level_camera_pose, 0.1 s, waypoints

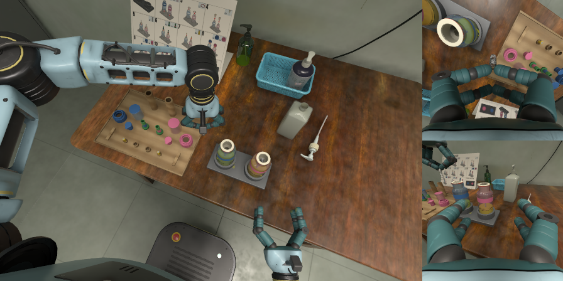R 179 579 52, 3 7 100, 100 0 -3, 81, tips 18 -49 131, 19 49 131, -19 49 131, -19 -49 131. L -20 537 298, 0 100 -1, -100 -1 -4, 2, tips 19 9 109, 19 -9 109, -19 -7 108, -19 6 108. Base. Camera 711, 1 91 41, 100 -1 0
R545645263503507600600500497081t500500500i500500500m500500500r500500500 L495634325500600499400499496002t500500500i500500500m500500500r500500500 B500500500

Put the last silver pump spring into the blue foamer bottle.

R545645263502508600600501498081 L510631323500600500401500486000t500498499i500503498m500501499r500499499
